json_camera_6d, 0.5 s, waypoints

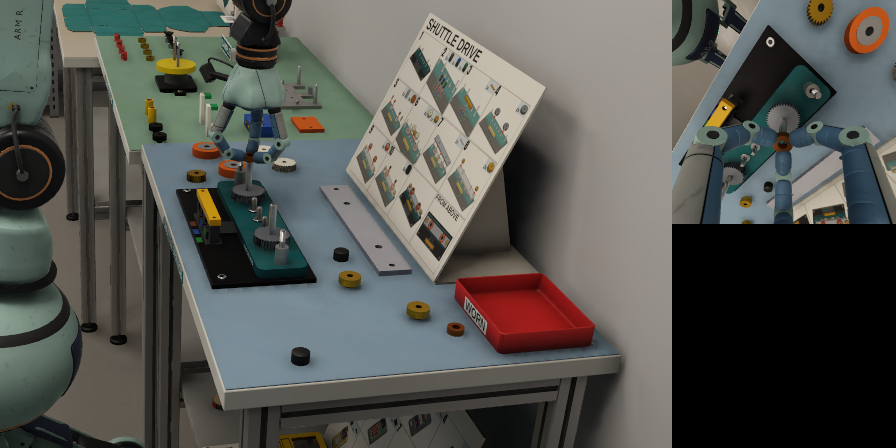R -129 -97 1564, -9 91 41, 89 -10 44, 16, tips 0 -17 132, 13 7 131, -14 8 132. Base. Camera 639, 8 -91 -40
{"arm": {"position": [-0.129, -0.097, 1.564], "rotation": [-0.438, -0.405, 0.802, 0.894, -0.104, 0.436], "gripper": 0.016, "thumb": [0.000, -0.017, 0.132], "index": [0.013, 0.007, 0.131], "middle": [-0.014, 0.008, 0.132]}, "base": [0.000, 0.000, 0.000]}

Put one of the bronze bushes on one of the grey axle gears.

{"arm": {"position": [-0.130, -0.089, 1.568], "rotation": [-0.438, -0.406, 0.802, 0.894, -0.105, 0.435], "gripper": 0.001, "thumb": [0.000, -0.013, 0.130], "index": [0.008, 0.004, 0.128], "middle": [-0.008, 0.004, 0.128]}, "base": [0.000, 0.000, 0.000]}
